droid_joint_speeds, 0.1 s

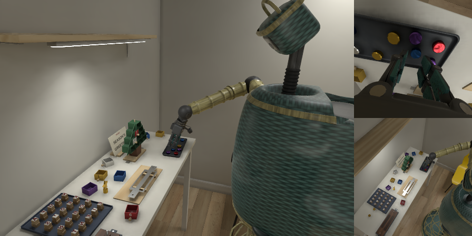R joints 111 77 52 124 -110 -60 49, 629 -411 54, 31 2 -95, -6 100 0, 34. Torso joints 661. Base. Camera 106 847 722, 35 -87 -34, -92 -38 3

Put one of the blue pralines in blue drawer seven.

[-0.01, -0.03, 0.00, -0.02, 0.00, 0.02, 0.01, 0.70, 0.000, 0.000, 0.000, 0.00]
